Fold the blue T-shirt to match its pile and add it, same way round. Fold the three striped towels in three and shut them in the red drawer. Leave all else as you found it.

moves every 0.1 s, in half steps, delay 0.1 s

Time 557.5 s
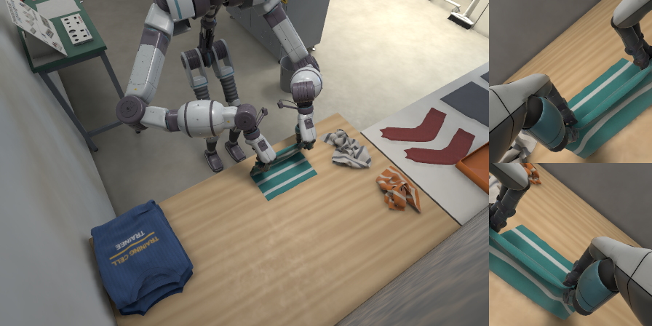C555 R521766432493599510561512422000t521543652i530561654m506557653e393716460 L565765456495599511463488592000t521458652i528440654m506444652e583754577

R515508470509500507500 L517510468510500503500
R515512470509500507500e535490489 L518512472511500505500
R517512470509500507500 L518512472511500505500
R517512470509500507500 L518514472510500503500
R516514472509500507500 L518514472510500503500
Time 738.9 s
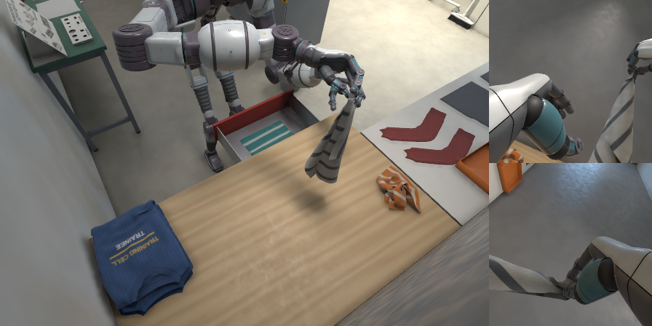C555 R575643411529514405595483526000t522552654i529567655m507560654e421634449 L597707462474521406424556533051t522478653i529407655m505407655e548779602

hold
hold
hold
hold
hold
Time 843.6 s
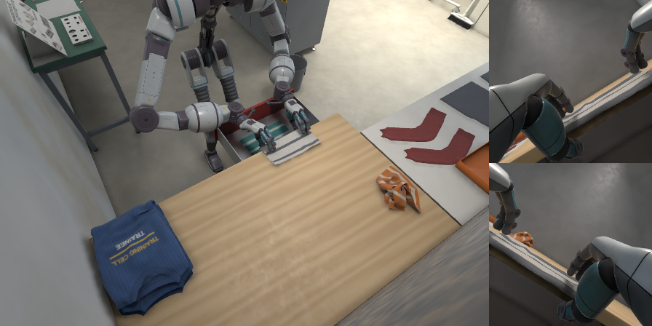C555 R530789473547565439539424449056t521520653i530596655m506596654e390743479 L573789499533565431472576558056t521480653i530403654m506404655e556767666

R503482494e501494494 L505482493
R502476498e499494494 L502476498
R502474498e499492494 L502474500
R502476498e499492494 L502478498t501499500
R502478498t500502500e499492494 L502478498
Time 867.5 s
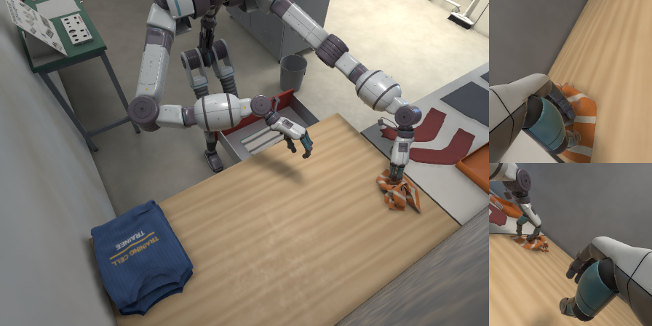C555 R559749438532591475572459444041t521528653i530588654m506588655e406712456 L664779431516598492523504597025t521465653i530420655m506419654e601710550

L500512500
L500514500
L500516500
L500518500
L500514500
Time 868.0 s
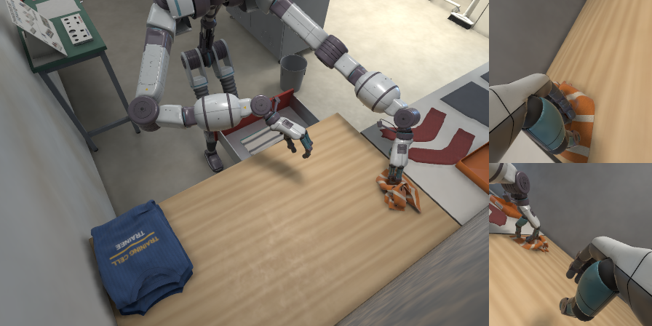C555 R559749438532591475572459444041t521528653i530588654m506588655e406712456 L664783431516598492523504597025t521465653i530420655m506419654e600710549

L500510500
hold
hold
hold
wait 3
L502502500
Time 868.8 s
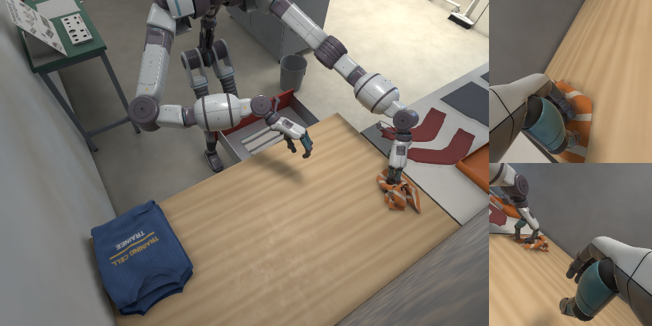C555 R559749438532591475572459444041t521528653i530588654m506588655e406712456 L664785431516598492523504597025t521465653i530420655m506419654e599710547

L502504500
L500504500
hold
hold
hold
L500502500
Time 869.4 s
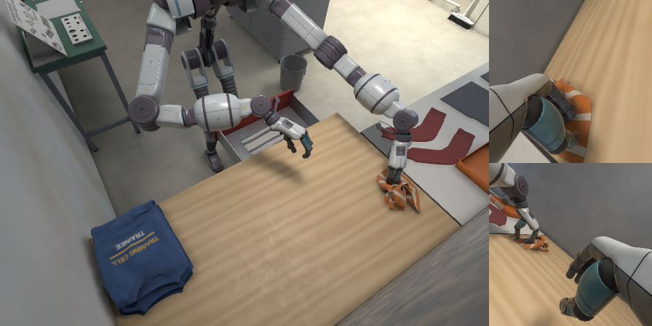C555 R559749438532591475572459444041t521528653i530588654m506588655e406712456 L664785431516598492523504597025t521465653i530420655m506419654e599710547

L500504500
hold
L500504500
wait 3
L500506500t501500501
L500508500
hold
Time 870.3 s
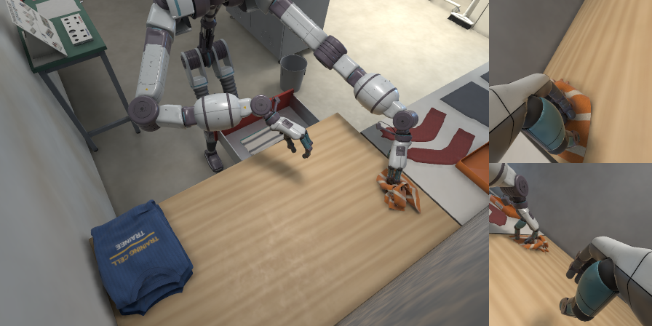C555 R559749438532591475572459444041t521528653i530588654m506588655e406712456 L664786431516598492523504597025t521465653i530420655m506419654e599709546

hold
L502510500
Lt502501500
hold
L500510500
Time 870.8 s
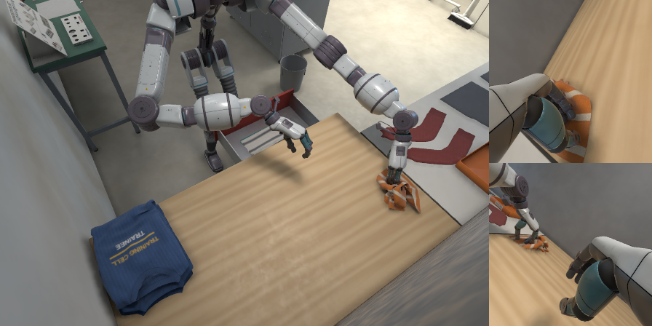C555 R558749438532591475572459444041t521528653i530588654m506588655e406712456 L664785431516598493523504597025t521465653i530420655m506419654e598709546

R498500498 L494508503
R494500497 L483508508498498500500
R486500497 L469508515498494500500e525556574
R480500498 L460508520498490502500e525554580
R476498496 L452508521498484504500t504501500e521550576
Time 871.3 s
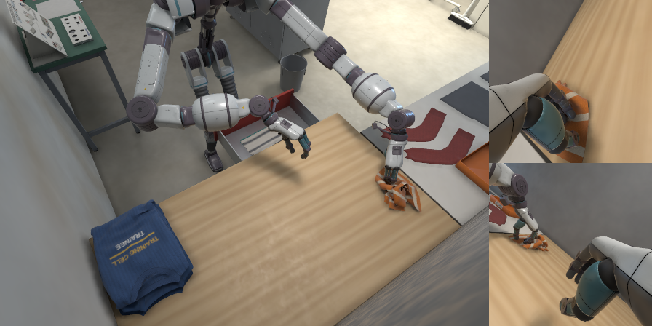C555 R556749438532591475572459444041t521528653i530588654m506588655e404712456 L660785433517598493520504598025t520464653i530420655m506419654e601716554

R473502494500502498500 L446508519499480506500
R471502493 L443508517499478506500
R471502493500504500500 L441508517499478506500
R471500491498504500500e474492502 L441508517499478506500t504502501
R471500493 L443508515499478506500
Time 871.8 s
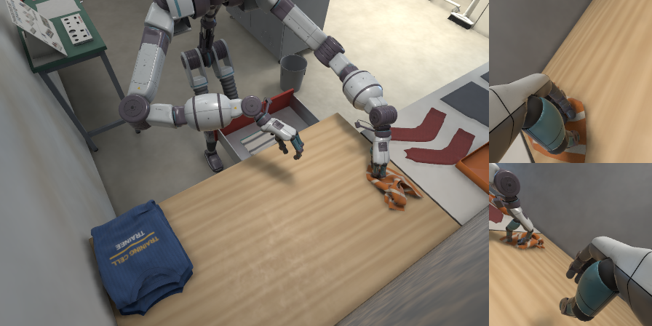C555 R549749436532591474571458443041t521528653i530588654m506588655e397712457 L646785438515599495501505600024t521464653i530420655m506419654e605726572

R471500493500502498500 L445508517501476506500
R469502491500504498500 L443508515501476506500t504503501
R467502493 L443508515500478504500
R467500493498504500500 L443508517500478504500
R465502493 L443508517500476504500t503504501
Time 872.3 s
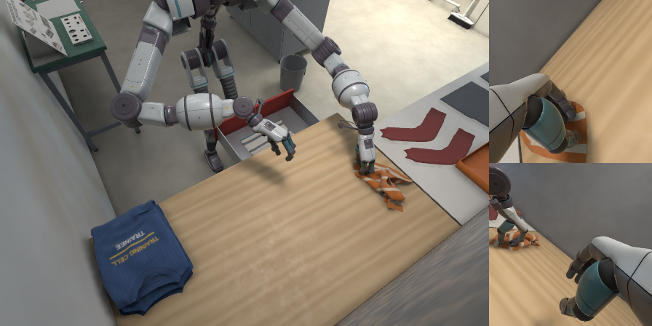C555 R540748435533590472569457442041t521528653i530588654m506588655e389711459 L632785442512599498481504598024t522464653i530420655m506419654e605733580

R465502495500504498500e467492507 L443508517500476504500
R463500495 L444508519498478504500
R462502498498502498500 L446508521498478504500t502504501
R458502498498502498500 L446508521500476504500e483524516
R454504500498504498500 L444508519500476504500
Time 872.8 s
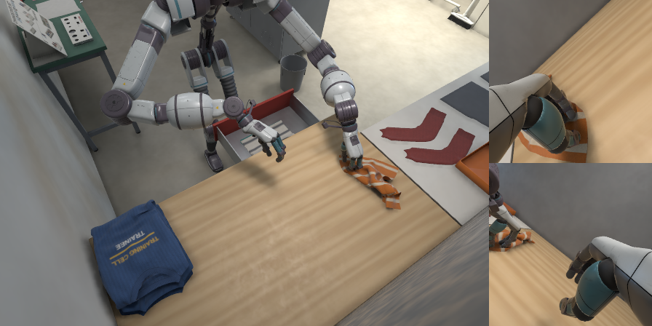C555 R531749434534589470567455441041t521528653i530588654m506588655e380709461 L618785447508600499460504592024t522464653i530420655m506419654e601741586

R450504499498504498500 L444508519498476502500
R448506501498504498500 L444508521498478502500t501504501
R448506503 L444508523500478502500
R450506505498502498500 L446508523500476502500
R450506507498504498500e452484521 L446508521500476504500
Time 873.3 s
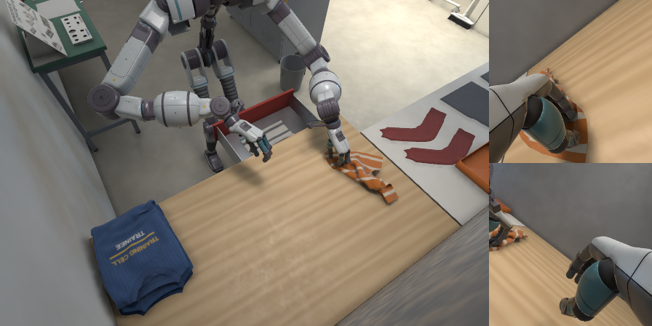C555 R517750434534588467564453440041t521528653i530588654m506588655e367708467 L604785453506600500442504581025t522464653i530420655m506419654e596747588

R451506509498504498500 L444508521500476504500t500505501
R455506510498504498500 L446508525500478502500
R459508516498502498500 L446508525498478502500e474524504
R463508517498502498500 L446508525500480502500
R468508519498504496500 L446508527500484500500
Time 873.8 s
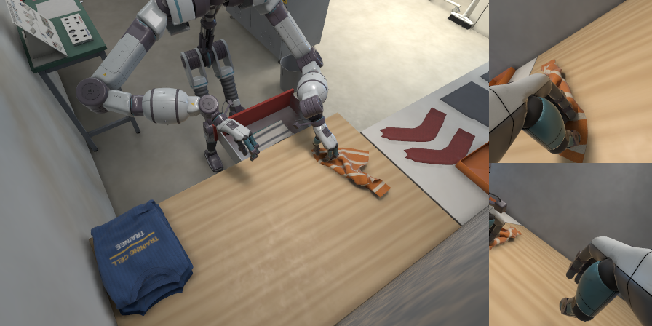C555 R505751437535587464561450439041t521528653i530588654m506588655e355705473 L590785459503600499426503568025t522465653i530420655m506419654e589754589

R468510521496504496500 L446508527500488500500
R470510523496504496500 L446508527502490500500t500505501
R470510523496504496500 L448508527502490500500
R470512525496504496500 L448508529500488500500
R470512527496504496500 L448508529500488500500e479518508
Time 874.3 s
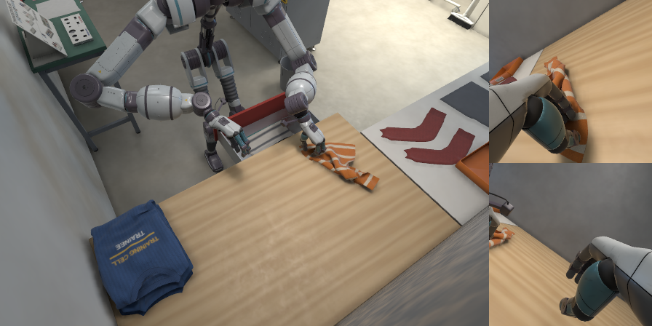C555 R497753443537584460557446439041t521528653i530588654m506588655e347704479 L577785466502600499420503559025t522464653i530420655m506419654e582760591

R472512527496504496500 L448508529502490500500
R474512526e481494516 L452508528502490500500
R478512524498502498500e485492511 L458508526502492500500t499506501
R484510520498502498500 L468508521500494500500
R489508513498502498500 L475508514500494500500
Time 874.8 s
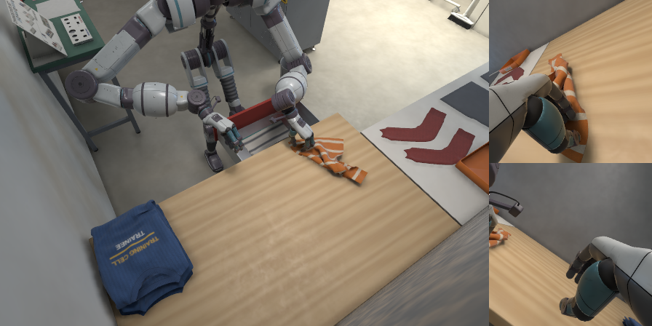C555 R490755450538581456554442439041t521528653i530588654m506588655e342703484 L566785472502600498415503552025t522464653i530420655m506419654e577764592

R495504507 L485508509
hold
hold
hold
hold
R502502500t500502500i500499500m500498500 L500496500
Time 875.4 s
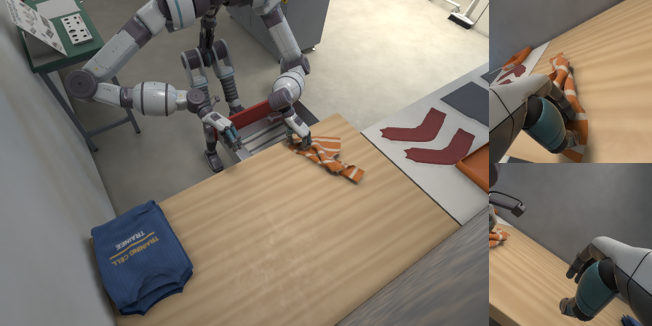C555 R489756451538581455553441439041t521528653i530588654m506588655e341703485 L563785474502600498414502550025t521464653i530420655m506419654e574765593

R506502501502502502500t500505500i500495500m500495500 L500484500
R516500503506502503500m500495500 L504466500500506498500t500503500
R529498505509502505500t500504500i500495500m500495500 L510454501500512498500t500497499
R543498510509504509500t500504500i500496500 L526448502500518500500t501495499
R557498513511506511500t500502500i500498500 L540452500500520500500e549468510
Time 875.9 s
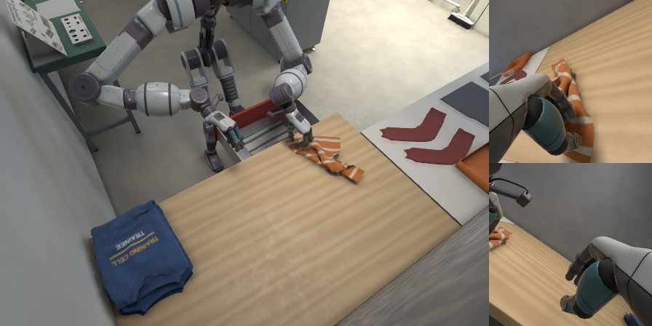C555 R493756452535584459554446436030t521533653i530583655m506582655e344706483 L564777474503600498417503555029t521468654i530420655m506419654e577764592

R566498514511506511500t501510498i500493499m500496499 L550458499500522500500
R568498516511506509500t500501500i500499500m500499500e585542460 L556464499500522500500t500499500
R566500516511506509500t500504499i500497499m500498499e589540462 L556474501500524502500
R566500514511506509500t499496501i500503500m500501500e593538465 L554480501500526500500
R566502514513506509500e594536469 L556490503500526500500
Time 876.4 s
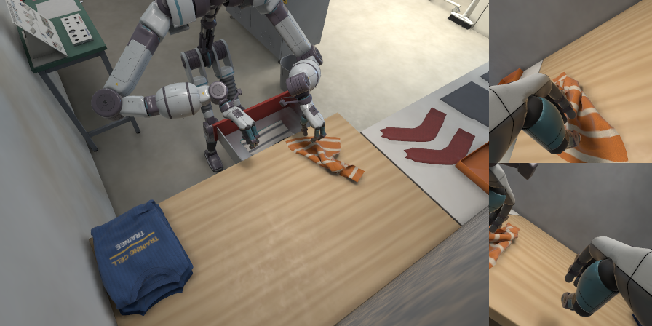C555 R510756456526590466554457428020t522538652i530578654m506579654e364717473 L578767474503600498430503571025t522465653i530420655m506419654e589755596

R566502514513506509500i500502501e592532473 L558492503498528502500
R563506512513506509500e593530479 L560494502498528502500
R563510512511506509500e591526484 L558494503498530502500
R562512514511506509500e589524486 L556496503500530502500
R562514514511506507500e587522490 L554498501500530502500
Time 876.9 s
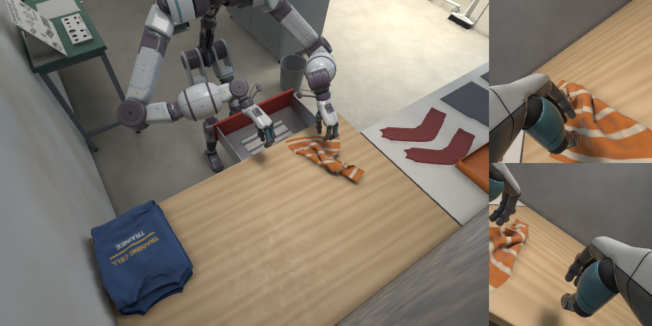C555 R526758460517596475553470421025t521535653i530580655m506580654e388725467 L593765474502600497451503587025t522465653i530420655m506419654e601747606

R562516514513506507500e586522492 L550498499498528500500
R561516512513506507500e586518496 L546498498498528500500
R562516514511506507500e584518500 L538500497498526502500
R562516516511506507500e583516504 L531502493498524502500
R562520518511506507500e579516507 L525510492500522502500
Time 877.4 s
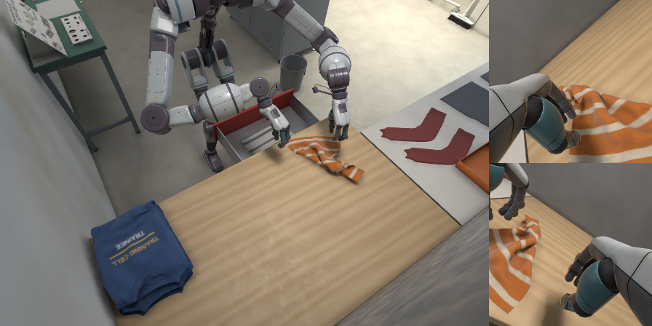C555 R542763464509599485550483415025t521535653i530580655m506580654e411731465 L604765473501600497475503597025t522465653i530420655m506419654e608738611

R562524516509504505500e575516509 L525514492500522500500
R560526517509504505500e569516512 L524520494500520500500
R558528519509504505500e568516516 L520524494500518500500
R554524517506504503500e562512516 L513522493500518500500
R546524516506504503500e552512515 L509522493500516502500
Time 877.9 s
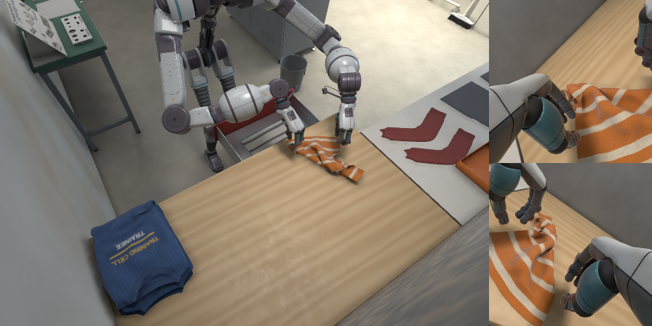C555 R558769469503600494547493412025t521535653i530580655m506580654e431735468 L610769471501600497494503600025t522465653i530420655m506419654e610735611

R535520513506504501500e539508512 L507518493500512502500
R525514510 L504514496500508500500
R513506505502502500500 L502506498
hold
R500500500500500500500
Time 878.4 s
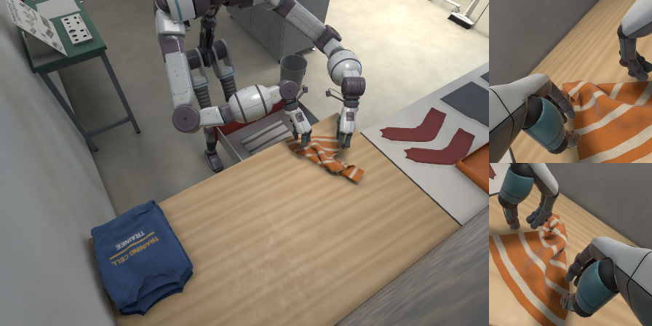C555 R565773472501600498545498411025t521535653i530580655m506580654e440737471 L612773470500600498502502600025t522465653i530420655m506419654e611735609

hold
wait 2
R500504500 L498504502500504500500
R500508500 L497508506500508500500
R500514500500498500500 L495514509500512500500
R500516500 L493518511500516500500
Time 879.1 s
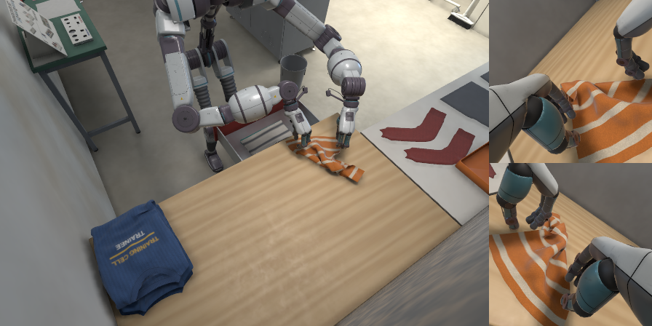C555 R565774472501600498545498411025t521535653i530580655m506580654e440737471 L611774471500600497506503600025t522465653i530420655m506419654e611735610

R498520500 L491520511500518500500
R498520502500498500500 L491518511500518500500
R500516502 L493514509500514502500
R500510500 L495510507500510502500
L498506504
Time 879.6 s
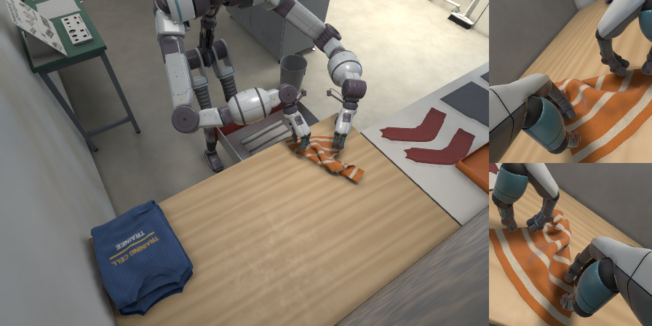C555 R565779472501600498546498411025t521535653i530580655m506580654e439739472 L609778474499600497520503598025t522465653i530420655m506419654e611735612

hold
hold
hold
R500504500 L500506500
R500510500 L500510500
R500516500 L500514500
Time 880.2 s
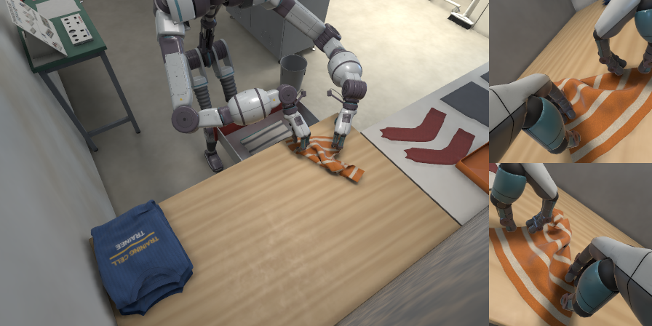C555 R565780472501600498546498411025t521535653i530580655m506580654e439739472 L609780474499600497521503598025t522465653i530420655m506419654e611735612

R500518500 L500516500
R500518500 L500520500
R500518502 L500520500
R500514500e498500498 L498516500
R500512500 L498510500
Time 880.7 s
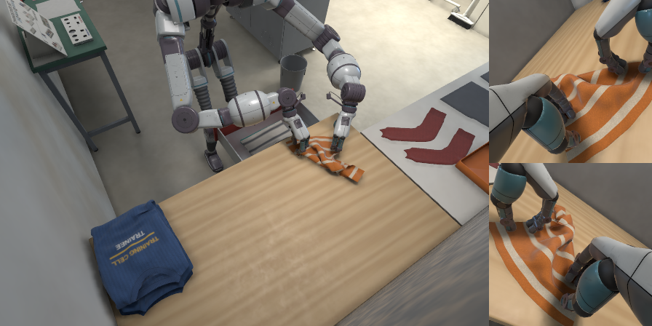C555 R565784472501600498546498411025t521535653i530580655m506580654e438741473 L609784474499600497521503598025t522465653i530420655m506419654e610736612

R500506498 L500504500
hold
hold
R496506496 L496504500500498500500
R489506495500498500500 L488504503500494500500
R481506492 L478504506500488500500
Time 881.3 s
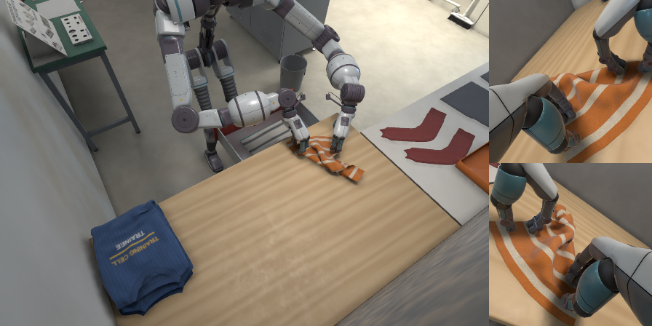C555 R565784472501600498546498411025t521535653i530580655m506580654e438741473 L609785474499600497521503598025t521465653i530420655m506419654e609737612

R475506488498496500500 L473504509500486500500
R471506487498496500500 L469504513500484500500t502501500
R468506485500494500500t499498501 L467504513500482500500
R469506487500494500500 L465504513498480500500
R467506487t498497501e461490490 L465504515498480500500
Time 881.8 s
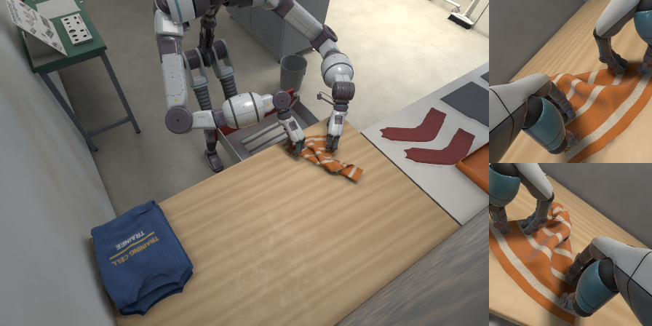C555 R559785470501600498550498413023t523537653i530580655m506580654e431740471 L602785477500600498508502600024t521464653i530420655m506419654e608739617

R467506489500496500500 L465504515500480500500t502502501
R467506489500494500500 L467504515500480500500
R467506491500494500500t497497501 L467504515500480500500
R467506491498494500500t497496501 L465504517500480500500
R467506491t497496500 L466504519500480500500t501502501
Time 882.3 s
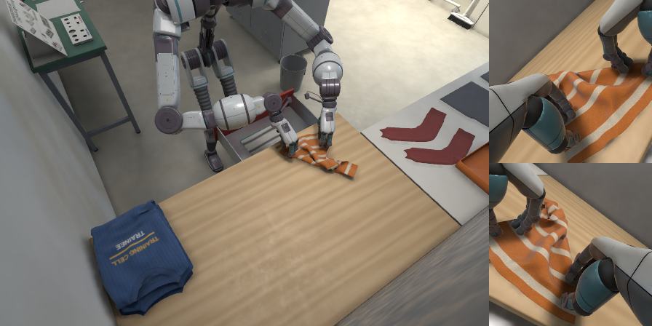C555 R550784467502600498553498415024t522536653i530580655m506580654e421738469 L593785481500600497490503599025t522464653i530420655m506419654e604744621

R465508493500496500500 L468504519500482500500
R465508493500494500500 L468504519500482500500t501503501
R465506495 L468506519500480500500
R465506495500496502500e463488495 L468506521502480500500t501503500
R468506497500494502500e463486495 L468506521502480500500
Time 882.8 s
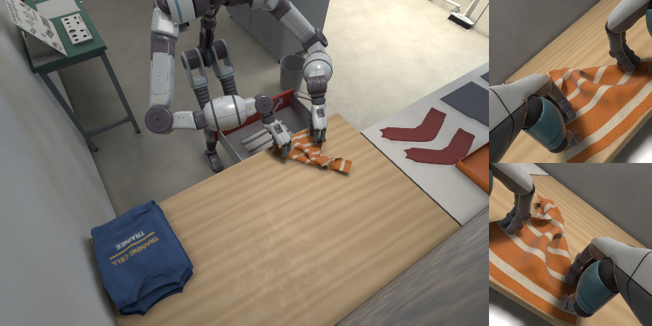C555 R542784465502600498557497418025t521535653i530580655m506580654e411737469 L585784486500600497472503596025t521464654i530420655m506419654e598750624

R470506497t499497501e466490497 L470506519500482500500
R472506499500496500500e468494499 L473504517500484500500
R476506498 L481504514500488500500
R482506500 L485504509500490498500
R492506499500498500500 L492504505
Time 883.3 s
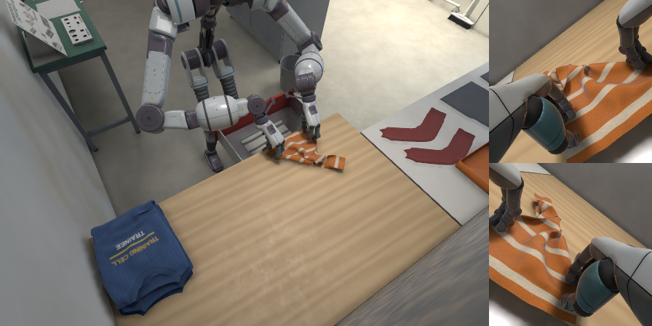C555 R535784465502600498560498420025t521535653i530580655m506580654e403734468 L578785491500600497458503591025t522465653i530420655m506419654e593755626

R496506498
hold
Lt500503501
hold
R498506500
R496506502 L496506504t499503501
R496506504t499497500 L495506507
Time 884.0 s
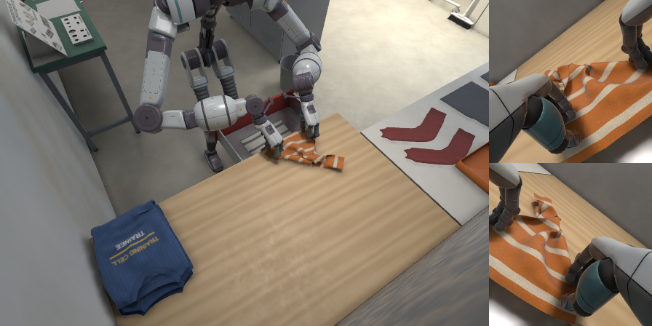C555 R534784465502600498560498420025t521535653i530580655m506580654e402734468 L577784491501600497456503590025t522465653i530420655m506419654e592756626

R495504509 L495502509
R493500509 L495500511
R495494507 L497494508t500503500
R498488504t500498500 L498488504t500501500
R500488502t501501500 L498486500t500499499
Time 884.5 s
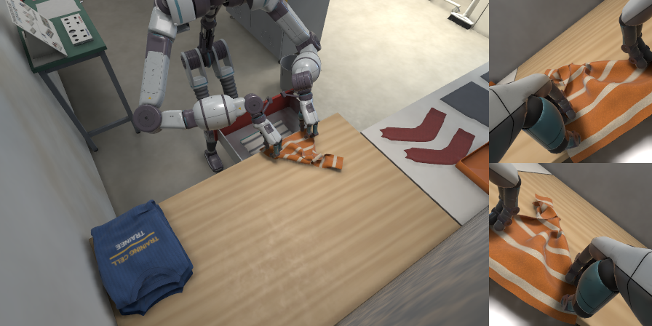C555 R532784467502600498560498420027t520533653i530580655m506580654e401734468 L576784493501600497456503590028t521467654i530420655m506419654e592756628

R500492500t501502500 L500492500t500498499
R500496500 L500496500
Rt501502500 Lt500499500
Lt500499500
hold
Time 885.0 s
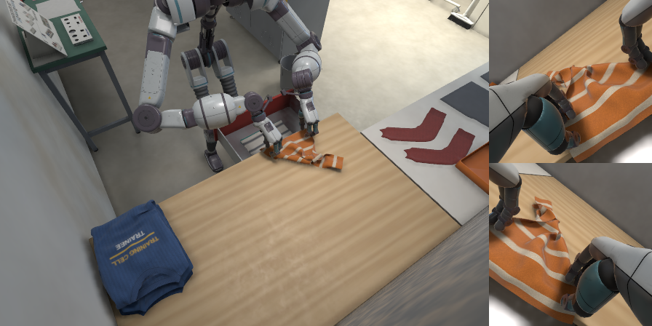C555 R533782467502600498560497420025t521535653i530580655m506580654e401733468 L576782493502600497456503590026t521465653i530420655m506419654e592755627

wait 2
R496492500496500498500t500498500i500502500m500502500 L500492502498500500500t500502500i500498500m500498500
R492480501493500495500t500495500i500505500m500506500 L503482506494500497500t500506500i500494500m500494500e509488515
R486470501489500491500t500491500i500509500m500509500 L503472512487502493500t500509500i500491500m500491500e511486531
R482468506485498489500t500489500i500510500m500510501 L502468518483502492500t500511500i500489500m500489500
R481478514481498486500t500489500i500511500m500510501 L494476523477502490500t500510500i500490500m500490500
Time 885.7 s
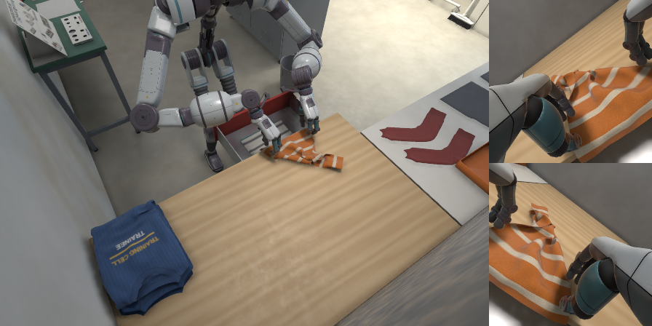C555 R531777467506599492560490421038t521529653i530587655m506588654e398732468 L577777495505599491457510590039t521472653i530412655m506412654e593754630

R482486522476500482500m500507500e463510517 L488484525473500488500
R481494530474500482500 L483494530473500486500
R479494532474500482500 L479494532473500486500
R479500534476500482500 L477498534471500487500
R477502534476500480500 L477502534471500487500
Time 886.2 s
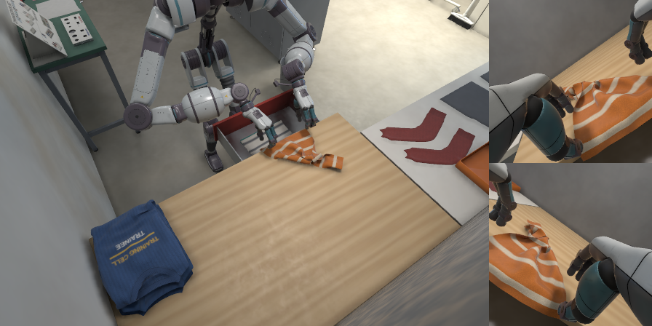C555 R526773472522593472557464426056t521520653i530596655m506596654e389735473 L574773501515593468460536584056t521480653i530404655m506404654e589754648

R477508536474500480500e465524535 L477506534473500486500
R479514534474500480500 L477512534473500486500
R481524534474500482500 L479522534471500487500
R479534532474500482500 L479532532471500487500e389524579
R482540526474500482500 L484540526471500487500e369532564
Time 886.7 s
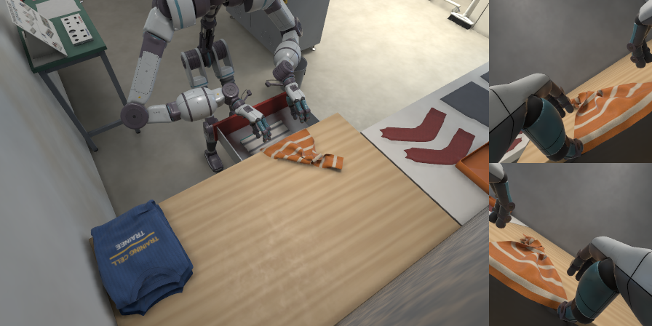C555 R522775480537580452549440437056t521520653i530596655m506596654e380742483 L569775509525580445465560572056t521480653i530404655m506404654e571757669

R488546517476500482500 L490544517473500486500e350540546
R498550504483500486500 L496550504479500490500e357542519
R505546493487500491500 L503548492485500493500e381540495
R509538489491500495500 L509540487491498495500e410532484
R509528489496500496500 L509530489496498496500e438522484
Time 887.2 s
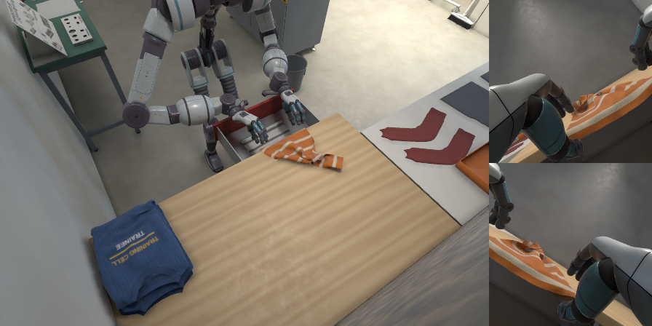C555 R521786482546566440540425448056t521520653i530596655m506596654e377749491 L568786511532566432472575559056t521480653i530404655m506404654e539766678

R505514493 L503514494e467512489
Le488504497
hold
hold
R500502498 L502502498
R501502494498500498500 L504504496498500500500
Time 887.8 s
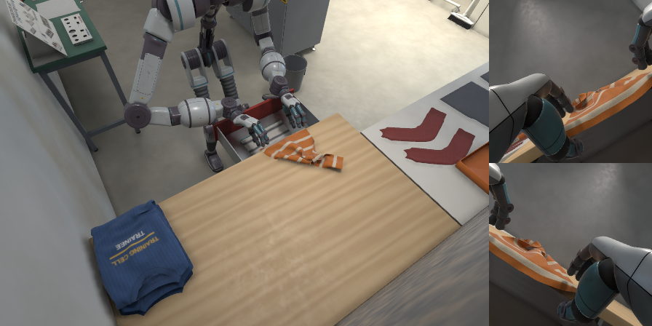C555 R522788481546564439539423449056t521520653i530596655m506596654e378750491 L569788509533564431472576558056t521480653i530404655m506404654e530769675

R505504491 L505504491
R507506489498500498500 L505504489496500498500
R509504487498500498500 L509504487
R509504487496500498500 L509506487496500498500
R509504487496500496500 L511504485496500496500
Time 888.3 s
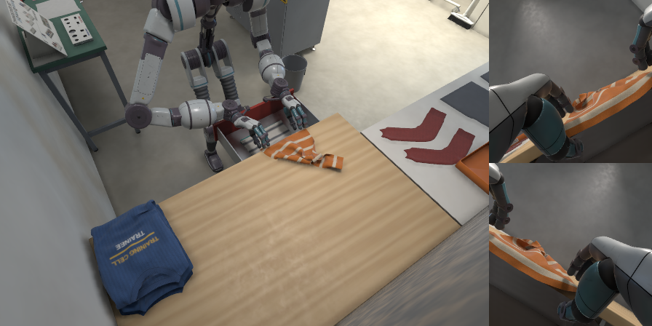C555 R523789478547563438538422450056t521520653i530596655m506596654e379750491 L570789507534563430473578556056t521480653i530404655m506404654e526772672

R509506487 L509506485496500496500
R509504485498500496500 L509502485496500498500e468514475
R511502485496500498500 L509502485496500498500e476512476
R511500485 L511502487e490510481
R511498485e509496489 L511502487e505506484
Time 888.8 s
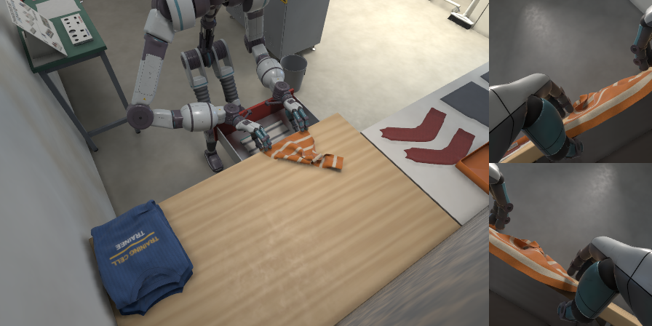C555 R525790475549559436536420453056t521520653i530596655m506596654e381751491 L572790503535559427475581553056t521480653i530404655m506404654e516776666

R509500485500500498500e509494489 L511498485e519504488
R509500485 L511498485
R507498489 L507498489
R507490491 L505492491
R504486496 L504486496
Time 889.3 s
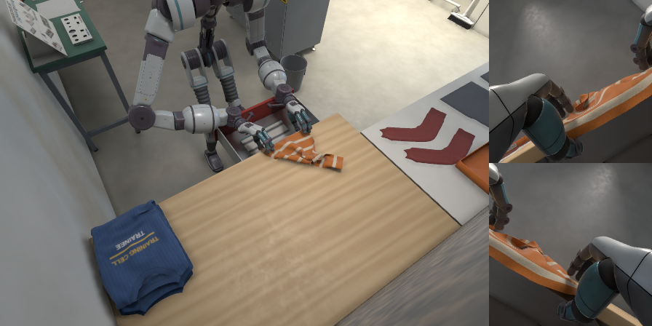C555 R528790471549559436535419453056t521520653i530596655m506596654e383750489 L575790500535559427475581553056t521480653i530404655m506404654e520777662

R500484500 L502484500
R498482502 L498482502
R496484504 L496482504t500496500
R496486504t500502500 L496486504
R498488504 L496488504t500497500
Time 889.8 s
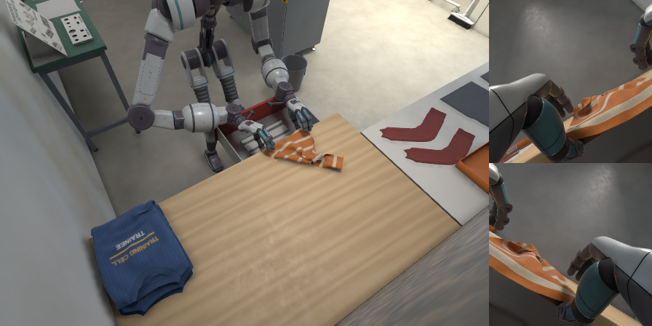C555 R528786471549559436536419453057t521519653i530596655m506596654e383749489 L575786500535559427475581553057t521482653i530404655m506404654e528775665

R500488502 L498488502t500499500
R500492500 L500492500t500501500
R500496500 L500496500
hold
hold
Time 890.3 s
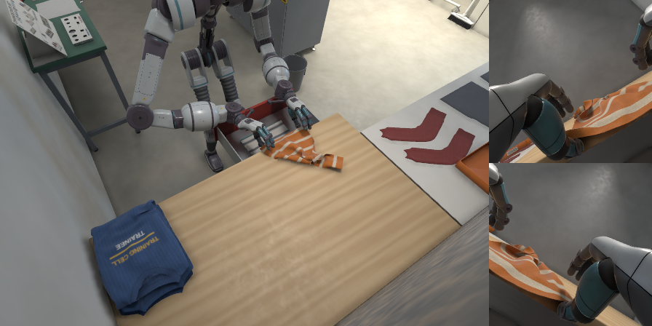C555 R528783471549559436536419453056t521520653i530596655m506596654e382749488 L575783500535559427475581553056t522480653i530404655m506404654e531774666

hold
R500498500 L500500502
R500496500 L498500504
R500494500 L496498504
R500494500 L495494507
R500492498 L495492507
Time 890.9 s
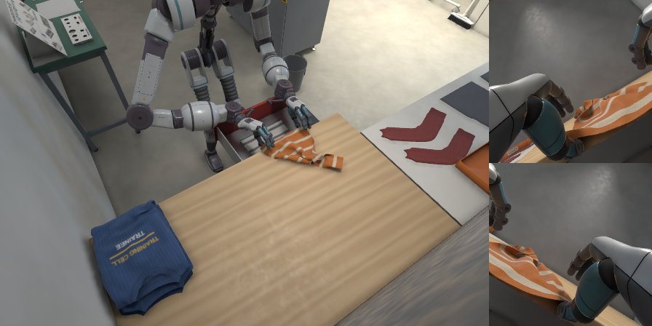C555 R528783471549559436536419453056t521520653i530596655m506596654e382749488 L574783501535559427475581553056t521480653i530404655m506404654e530774667

R502492498 L496490504
R502494498 L500488502
R502494500 L502488500
L502492498
R500496498e501494492 L500494498
